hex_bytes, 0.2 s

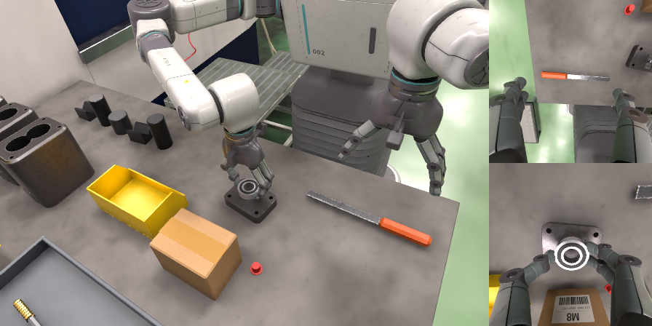R -51 549 485, 0 100 -1, 84 0 -54, 42, tips 0 -30 145, 12 29 146, -12 29 146. L 197 400 371, 0 100 0, -84 0 54, 126, tips 0 75 145, 12 -74 147, -12 -74 147. Camera 612, -8 70 71, 99 11 0

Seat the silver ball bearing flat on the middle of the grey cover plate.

7FC7FD890800800800C868008008008008008008008008007FB7FE7FE800800800000800800800800800800800800800
